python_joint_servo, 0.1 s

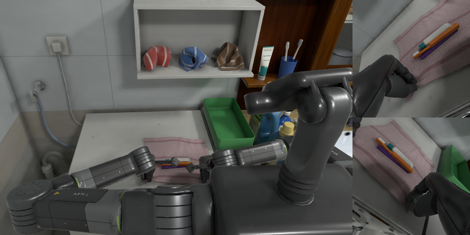R joints 74 8 -95 113 32 -95 95, 373 80 23, 2 0 -100, 99 15 2, 0, tips 15 40 124, 19 51 126, 5 50 126, -12 47 122, -28 49 109. L joints 47 76 -65 133 35 -63 66, 389 285 22, 2 0 -100, -100 1 -2, 0, tips 14 -39 125, 19 -52 126, 4 -51 126, -12 -47 122, -28 -49 109. Torso joints 293. Base. Camera -301 249 786, 81 -7 -58, -6 -100 3
right.servo_j([1.289, 0.138, -1.650, 1.976, 0.564, -1.663, 1.662])
right.gripper.move(0.000)
right.move_thumb(0.015, 0.040, 0.124)
right.move_index(0.019, 0.051, 0.126)
right.move_middle(0.005, 0.050, 0.126)
right.move_ring(-0.012, 0.047, 0.122)
right.move_little(-0.028, 0.049, 0.109)
left.servo_j([0.814, 1.324, -1.129, 2.317, 0.604, -1.107, 1.146])
left.gripper.move(0.000)
left.move_thumb(0.014, -0.039, 0.125)
left.move_index(0.019, -0.052, 0.126)
left.move_middle(0.004, -0.051, 0.126)
left.move_ring(-0.012, -0.047, 0.122)
left.move_little(-0.028, -0.049, 0.109)
torso.move(0.293)
base.move(0.000, 0.000, 0.000)

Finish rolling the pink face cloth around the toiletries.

right.servo_j([1.315, 0.152, -1.588, 1.954, 0.648, -1.653, 1.607])
right.move_thumb(0.017, 0.062, 0.115)
right.move_index(0.019, 0.036, 0.120)
right.move_middle(0.004, 0.044, 0.123)
left.servo_j([0.869, 1.318, -1.100, 2.314, 0.718, -1.166, 1.088])
left.move_thumb(0.018, -0.064, 0.115)
left.move_index(0.020, -0.037, 0.120)
left.move_middle(0.005, -0.044, 0.122)
left.move_little(-0.028, -0.050, 0.109)
